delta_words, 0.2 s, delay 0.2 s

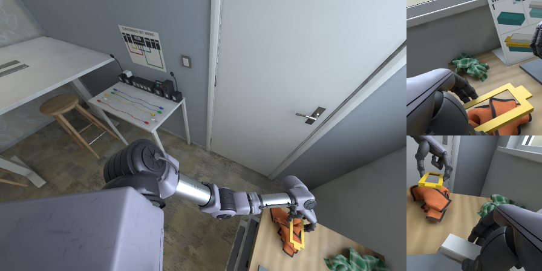R 412 782 -215, -16 93 32, 82 -5 57, 27, tips 15 26 124, 22 67 125, 5 67 124, -12 41 59, -27 38 54. L 442 760 58, -14 94 -32, -91 0 42, 52, tips 15 -13 124, 24 -80 125, 5 -80 125, -12 -43 56, -28 -40 50. Base. Camera 870, 0 79 61, 100 0 0

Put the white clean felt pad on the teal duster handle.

R left 75 down 1 near 48 cw 28 close 15t501506499i500497499m500497500r500502496l500502497 L left 1 down 1 tipaway 0 close 15t506453484i498525494m500524493r500500500l500500500 B500500500
